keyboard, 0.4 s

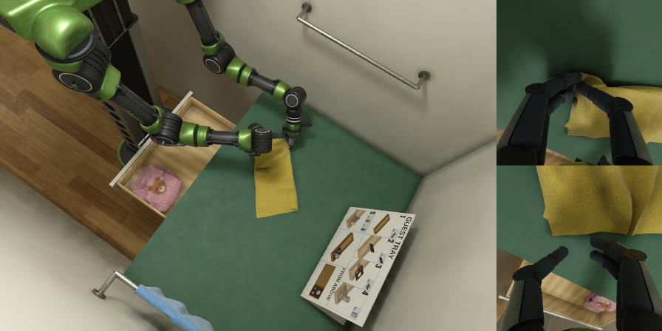R 134 1310 549, 0 100 0, 13 0 -99, 32, tips 0 -25 145, 12 24 147, -12 23 146. L 291 1350 609, 0 100 -2, 14 -2 -99, 0, tips 0 4 141, 12 -7 145, -12 -7 144. Base. Camera 2170, 8 94 33, 100 -9 0

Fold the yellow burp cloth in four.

R> x1 L> d11 w2
